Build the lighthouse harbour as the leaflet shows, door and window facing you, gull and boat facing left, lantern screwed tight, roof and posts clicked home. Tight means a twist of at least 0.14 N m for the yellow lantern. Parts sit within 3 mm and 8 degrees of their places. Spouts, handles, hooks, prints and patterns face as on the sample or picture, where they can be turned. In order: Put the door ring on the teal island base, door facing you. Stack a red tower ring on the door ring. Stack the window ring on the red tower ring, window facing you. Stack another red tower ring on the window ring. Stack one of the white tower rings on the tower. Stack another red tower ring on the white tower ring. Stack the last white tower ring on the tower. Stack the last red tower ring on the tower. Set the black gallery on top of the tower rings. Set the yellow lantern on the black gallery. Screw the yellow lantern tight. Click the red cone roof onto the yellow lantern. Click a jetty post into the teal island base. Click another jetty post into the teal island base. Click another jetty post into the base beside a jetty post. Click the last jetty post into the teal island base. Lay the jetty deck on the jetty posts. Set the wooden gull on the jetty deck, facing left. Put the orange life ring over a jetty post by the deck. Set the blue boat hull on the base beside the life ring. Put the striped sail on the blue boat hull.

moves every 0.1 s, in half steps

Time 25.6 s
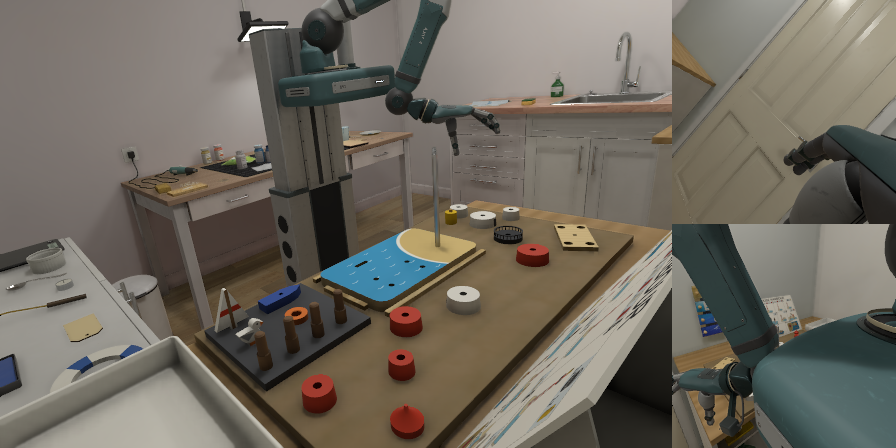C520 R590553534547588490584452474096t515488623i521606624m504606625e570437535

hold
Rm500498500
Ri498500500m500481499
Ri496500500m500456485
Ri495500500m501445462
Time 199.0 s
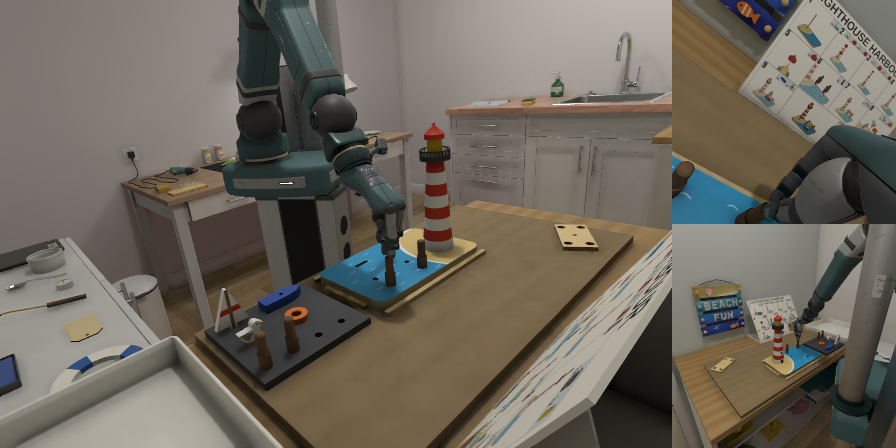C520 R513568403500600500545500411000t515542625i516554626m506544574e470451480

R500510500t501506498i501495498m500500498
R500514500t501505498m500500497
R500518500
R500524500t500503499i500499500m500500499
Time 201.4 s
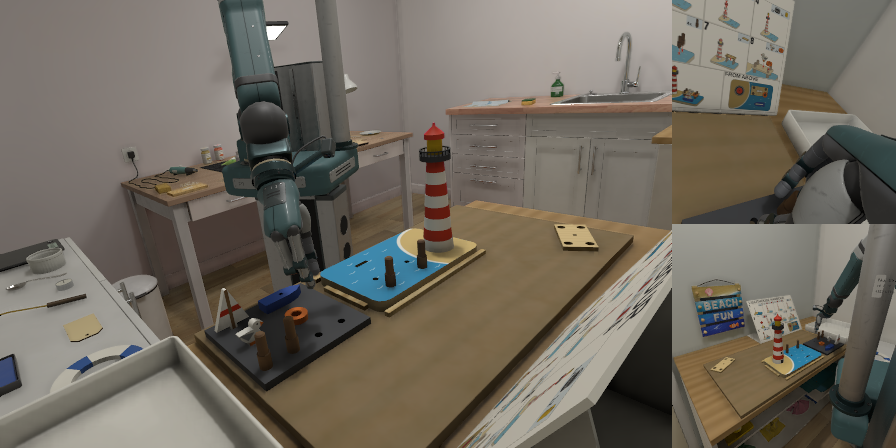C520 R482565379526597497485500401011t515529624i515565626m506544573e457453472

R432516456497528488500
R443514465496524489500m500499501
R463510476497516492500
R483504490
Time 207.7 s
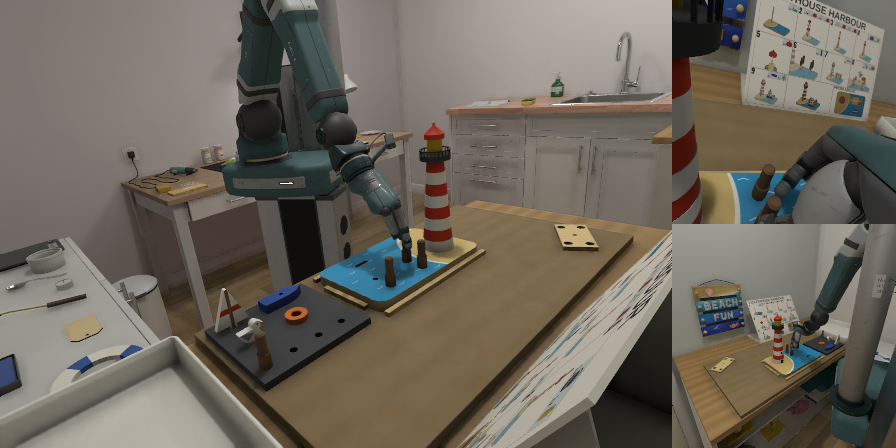C520 R523573423535593506513502401011t515529624i515565626m507543569e472449486

R500496500498492508500m500501504
R503492499496484514500m500501503
R504488500494476517500
R506488501493472521500m499500502
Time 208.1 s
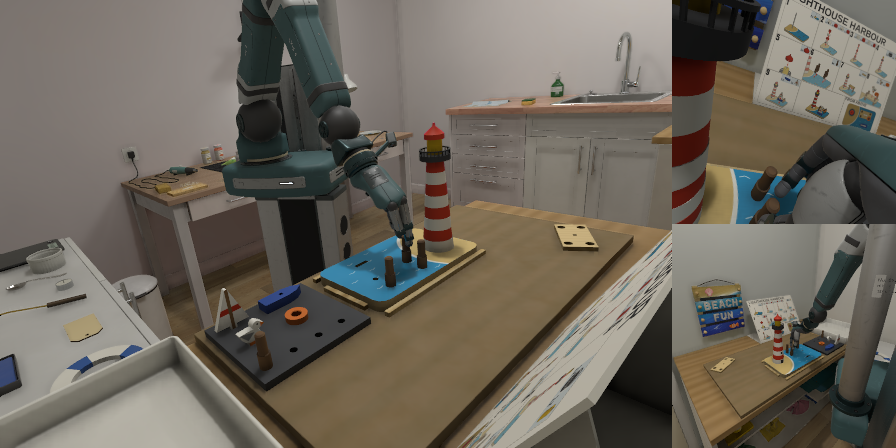C520 R523571423524597507526501404011t515529624i515565626m507544572e472448487

R506488501493470521500
R506488501493470521500m500500502
R504488502491470520500
R504490502490470517500m500500501
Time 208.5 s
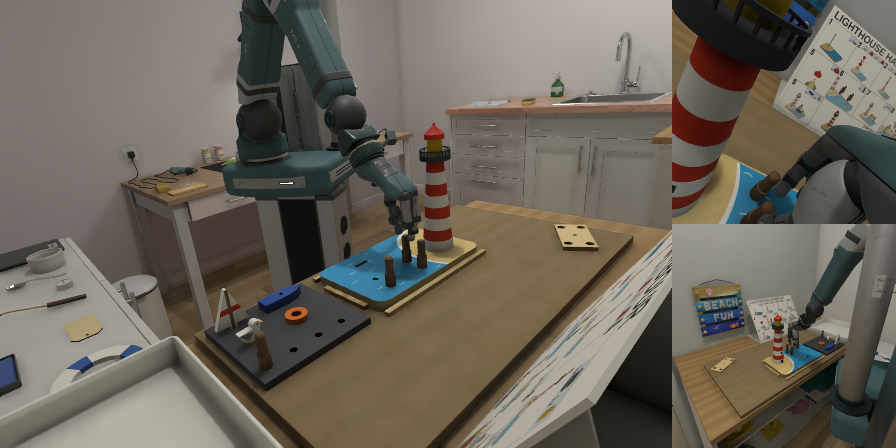C520 R523569423507600504547500412011t515529624i515565626m506544574e472447489

R504492502491474516500
R504492502492480512500
hold
hold
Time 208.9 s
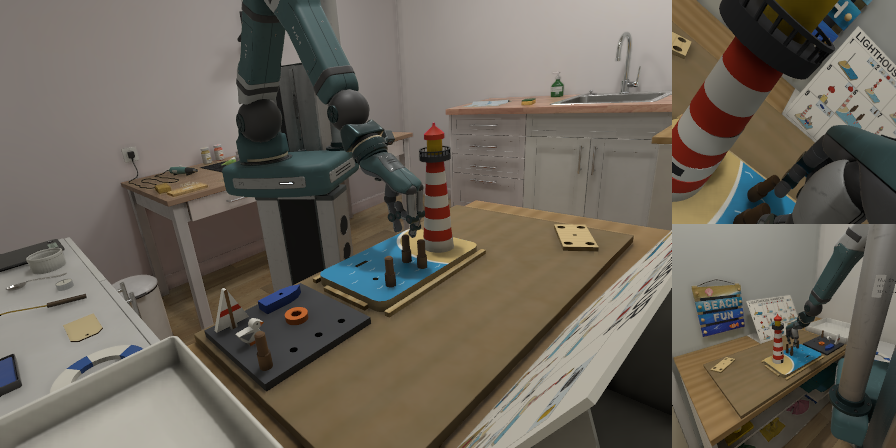C520 R524568423500600500558500418011t515529624i515565626m506544574e472446490

R500500500500500500500
Rt500504500i501494500
hold
Rt500504500i501494500
Rt500504500i500494500
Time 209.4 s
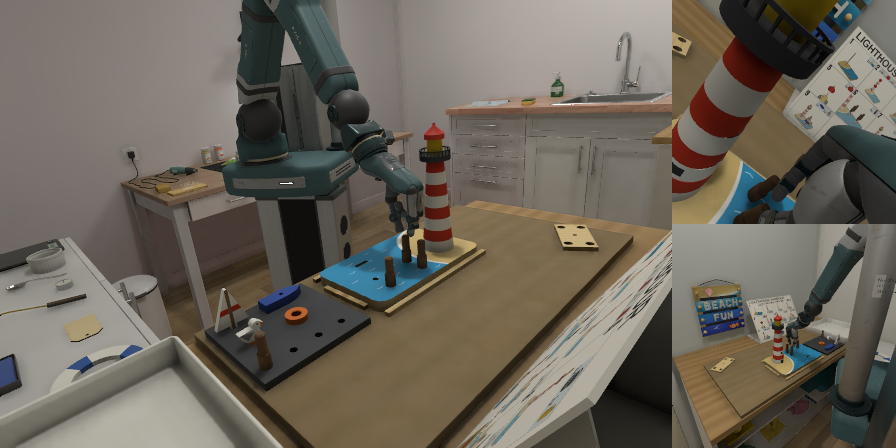C520 R524568423500600500558500418003t515533624i516559626m506544574e472446490

Rt500504500i500494500
Rt500504500i501494499
Rt500504500i501495499
Rt500504500
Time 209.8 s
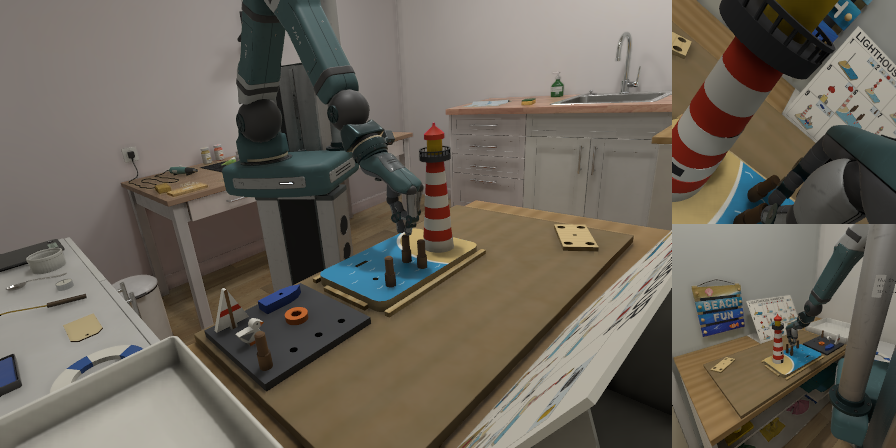C520 R524568423500600500558500418000t515538624i517552625m506544574e472447490

R500504500t500504500i500498500
R499510502t500504500
R500514500t500502500
R500516500t500506498i501494498m500500499
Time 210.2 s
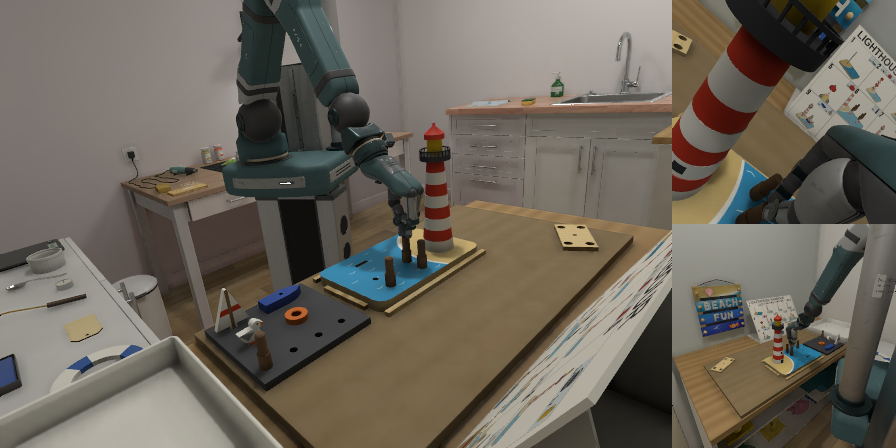C520 R524569423500600500558500418000t515540625i516552626m506544574e472447489

R499522502t501510496i502489496m500500497
R499526502t501511496i502488495
R500528500i502489496m500500497
R500528500m500500497
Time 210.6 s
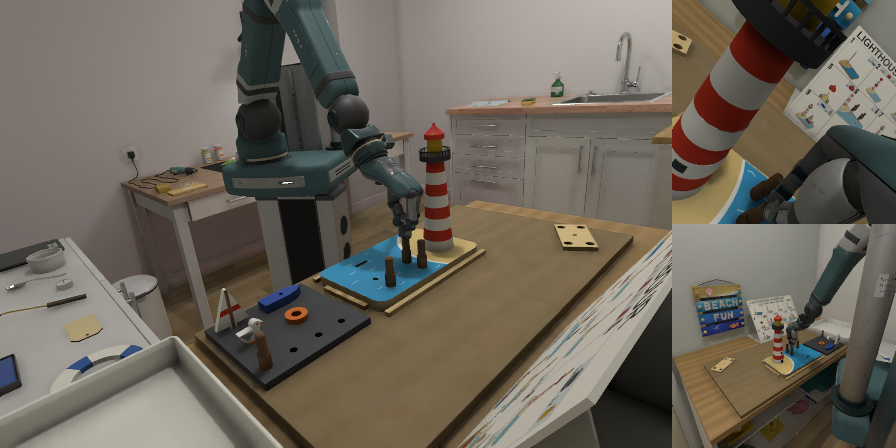C520 R524569423501600500558499418000t515540624i517551625m506544571e473447488

Rm500500497
hold
Rm500500497
R500516500
R500496500m500500497
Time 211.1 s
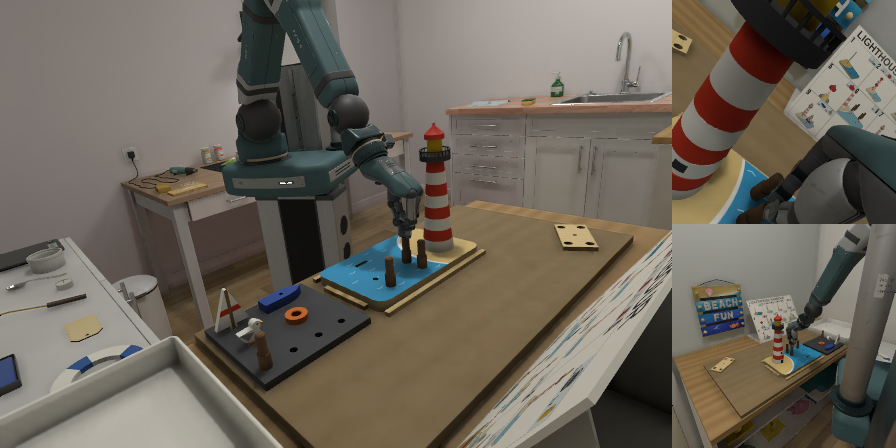C520 R524569423500600500557500418000t515540624i517551625m506544567e473447488

R486482487501506498500
R461478465502518496500m500500497
R440482444503526495500t501508497i501492497m500500499
R431486431503532493500t501500499i500501499m500500503
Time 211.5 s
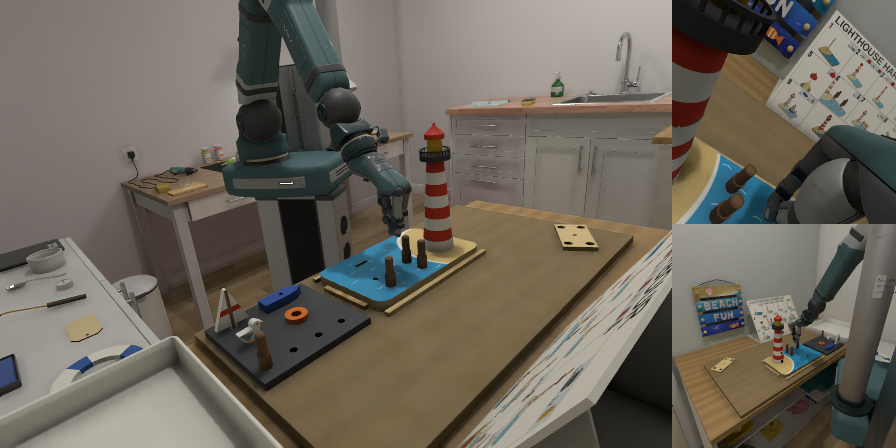C520 R517566417503600501548500412000t515541624i517551625m506544564e469446488

R422488425504536491500t501491500i499511500m500501507
R417490422504536491500t500488500i498514500m500501507
R415492421502534492500t500490501m500500502
R415494421502534492500m500500502
